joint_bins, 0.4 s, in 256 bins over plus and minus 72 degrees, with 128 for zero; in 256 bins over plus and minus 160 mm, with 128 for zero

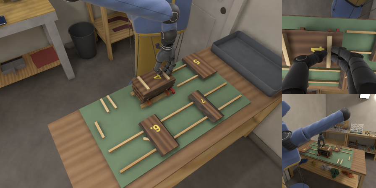R joints 119 28 -113 133 -67 13 78, 544 -74 171, 0 0 -100, -40 92 0, 9, tips 0 -16 176, 15 15 178, -15 16 177. Torso joints 706. Base. Camera 1326 -326 1032, -59 9 -80, 14 99 1

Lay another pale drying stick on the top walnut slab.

129 128 129 128 128 129 128 42 128 119 128 128 138 128 128 137 128 128 128 128 128
